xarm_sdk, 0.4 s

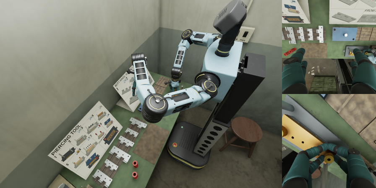R 302 -95 69, -1 0 -100, 64 -76 -1, 0, tips 19 -7 126, 19 3 125, -19 17 131, -19 -17 131. L 424 236 362, 0 0 -100, 0 -100 0, 112, tips 19 66 131, 19 -66 131, -19 -66 131, -19 66 131. Base. Camera 84 742 1002, 37 -54 -75, -87 -49 -8
right.set_servo_cartesian([301.9, -95.2, 69.1, -179.7, 0.4, 40.1])
right.set_gripper_position(0)
right.move_thumb(18.6, -6.7, 126.0)
right.move_index(18.6, 2.9, 124.6)
right.move_middle(-18.6, 17.2, 130.8)
right.move_ring(-18.6, -17.4, 131.0)
left.set_servo_cartesian([424.5, 236.4, 362.2, 180.0, 0.1, 0.0])
left.set_gripper_position(850)
left.move_thumb(18.6, 66.1, 131.0)
left.move_index(18.6, -66.1, 131.0)
left.move_middle(-18.6, -66.1, 131.0)
left.move_ring(-18.6, 66.1, 131.0)
base.move(0.0, 0.0, 0.0)

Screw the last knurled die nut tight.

right.set_servo_cartesian([304.4, -114.7, 69.8, -180.4, 0.3, -23.4])
right.move_thumb(18.6, -11.1, 127.6)
right.move_index(18.6, 7.5, 125.6)
right.move_middle(-18.6, 2.9, 124.4)
right.move_ring(-18.6, -2.4, 124.5)
left.set_servo_cartesian([424.2, 236.4, 362.3, 180.0, 0.1, 0.0])
base.move(0.1, 0.0, 0.0)
